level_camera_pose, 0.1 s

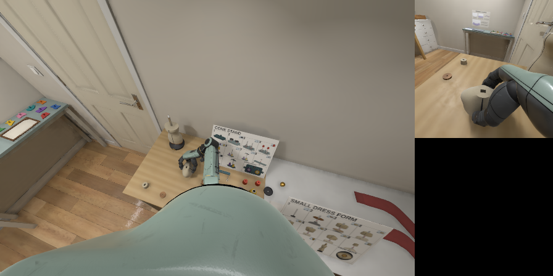R -135 911 396, -18 88 -44, -93 0 37, 61, tips 20 15 149, 30 94 150, 8 96 150, -13 51 67. Base. Head 12 54. Camera 983, 0 81 58, 100 0 0
R466728349482588456407500537061t500500500i500500500m500500500r500500500 B500500500 E500500

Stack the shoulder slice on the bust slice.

R465719351479588458410500544046t500505500i500499500m500496499r500500501
